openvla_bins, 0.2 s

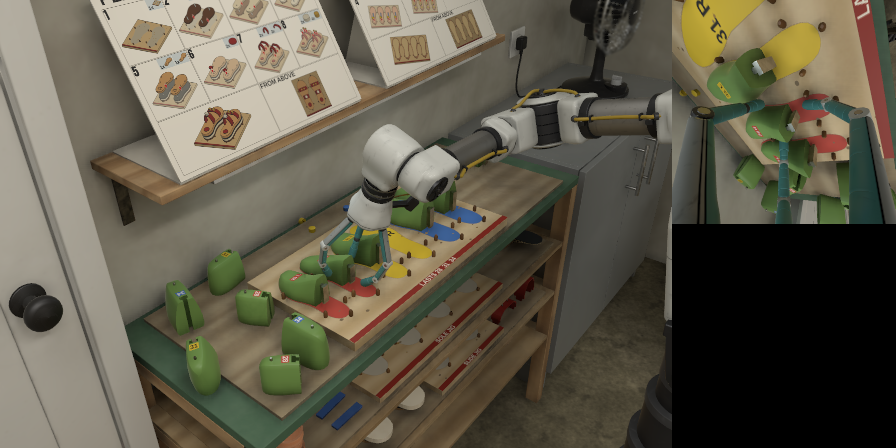R 25 87 1246, -23 70 68, -17 66 -73, 67, tips 0 -40 199, 33 19 199, -36 20 200. Base. Camera 785, -5 -85 -53

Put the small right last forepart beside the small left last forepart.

129 123 123 128 128 128 106 128 128 128 129 128 128 128 128 128 128 128 128
